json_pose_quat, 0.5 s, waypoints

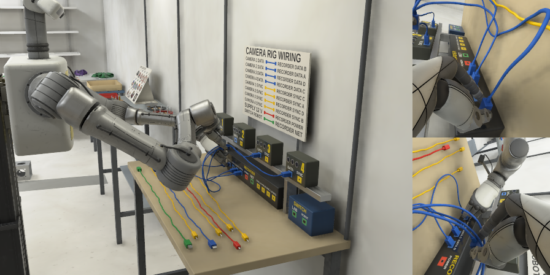R 692 20 178, 65 -1 -76, 2 100 0, 4, tips 16 36 135, 17 64 136, 7 49 68, -11 47 60. L 775 193 42, 65 -7 -76, 6 100 -4, 3, tips 16 -37 134, 17 -64 135, 7 -48 68, -11 -47 60. Base. Camera 57 -1441 652, 35 90 -27, 93 -36 0
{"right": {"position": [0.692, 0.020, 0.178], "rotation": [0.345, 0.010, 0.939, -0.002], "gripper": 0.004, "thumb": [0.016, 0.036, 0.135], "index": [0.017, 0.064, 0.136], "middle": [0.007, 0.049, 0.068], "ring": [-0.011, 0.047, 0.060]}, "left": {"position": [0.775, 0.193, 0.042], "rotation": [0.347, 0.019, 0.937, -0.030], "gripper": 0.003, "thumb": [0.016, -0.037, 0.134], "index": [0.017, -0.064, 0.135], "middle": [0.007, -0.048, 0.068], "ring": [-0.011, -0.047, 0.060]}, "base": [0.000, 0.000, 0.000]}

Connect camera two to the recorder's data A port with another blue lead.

{"right": {"position": [0.694, 0.020, 0.177], "rotation": [0.344, 0.009, 0.939, -0.002], "gripper": 0.000, "thumb": [0.018, 0.057, 0.128], "index": [0.021, 0.044, 0.129]}, "left": {"position": [0.785, 0.193, 0.040], "rotation": [0.350, 0.018, 0.936, -0.030], "gripper": 0.000, "thumb": [0.020, -0.072, 0.117], "index": [0.024, -0.028, 0.116], "middle": [0.007, -0.049, 0.067]}}
